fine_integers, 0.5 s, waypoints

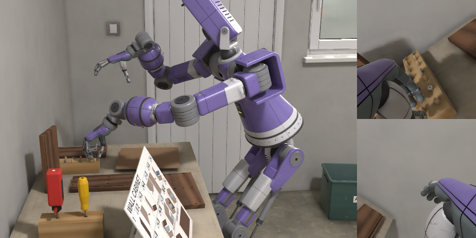R 516 -322 323, 24 -7 -97, 93 -26 25, 96, tips 15 -27 114, 21 120 115, 4 121 116, -13 122 112. L 661 -56 73, 3 -1 -100, -97 26 -3, 14, tips 15 -32 124, 24 -62 126, 6 -62 125, -10 -40 66. Base. Camera 993 1793 791, -34 -90 -29, -94 35 -1
51637,-32178,32303,23296,17734,2275,9600,1515,-2749,11445,2129,12028,11471,427,12121,11617,-1277,12239,11196,66075,-5588,7302,-19035,24756,-411,1436,1536,-3233,12426,2358,-6175,12557,634,-6163,12543,-982,-4033,6617,0,0,0

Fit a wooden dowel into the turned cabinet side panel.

51640,-32178,32302,23296,17735,2276,9600,1520,-2753,11445,2123,12031,11443,431,12050,11584,-1268,12301,11134,66088,-5555,5683,-19031,24756,-408,1426,1536,-3287,12383,2409,-6188,12551,632,-6179,12550,-982,-4034,6579,8,-3,-1
